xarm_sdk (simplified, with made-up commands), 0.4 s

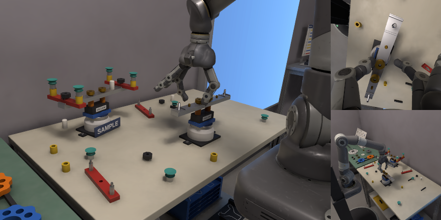R 460 -69 161, 0 0 -100, 96 28 0, 47, tips 0 -39 177, 30 125 157, 0 31 178, -30 125 157. Base. Camera -73 634 428, 64 -68 -34, -71 -70 6
arm.set_servo_cartesian([460.4, -68.9, 160.7, 179.9, 0.0, 106.0])
arm.set_gripper_position(261)
arm.move_thumb(0.0, -38.8, 176.9)
arm.move_index(30.3, 124.6, 157.2)
arm.move_middle(0.0, 31.4, 178.1)
arm.move_ring(-30.3, 124.7, 157.1)
base.move(0.0, 0.0, 0.0)

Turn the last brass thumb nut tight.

arm.set_servo_cartesian([476.7, -54.0, 160.5, 180.0, -0.1, 106.0])
arm.set_gripper_position(177)
arm.move_thumb(0.0, -32.1, 175.5)
arm.move_index(30.3, 124.5, 157.3)
arm.move_middle(0.0, 31.5, 178.1)
arm.move_ring(-30.3, 124.6, 157.3)
base.move(0.2, 0.0, 0.0)
